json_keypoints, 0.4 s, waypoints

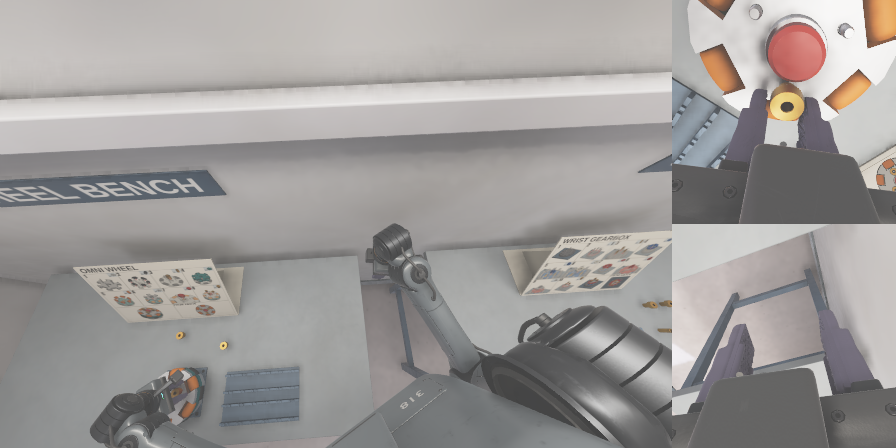R 300 -230 1116, -1 0 -100, 83 -56 0, 56. L 299 480 961, 1 -1 -100, 100 6 1, 28. Base. Camera 212 -30 1807, 36 -21 -91, -50 -87 0
{"right": {"points": [300.9, -229.3, 1236.2, 268.7, -208.3, 1116.3, 332.0, -250.9, 1116.1]}, "left": {"points": [297.6, 481.9, 1081.4, 322.7, 482.1, 961.6, 274.3, 478.9, 961.3]}, "base": [0.0, 0.0, 0.000]}

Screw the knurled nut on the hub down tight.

{"right": {"points": [301.0, -229.0, 1236.2, 268.8, -208.0, 1116.3, 332.1, -250.5, 1116.1]}, "left": {"points": [303.3, 479.5, 1082.4, 327.9, 481.0, 962.5, 279.6, 478.0, 962.3]}, "base": [0.1, 0.0, 0.000]}
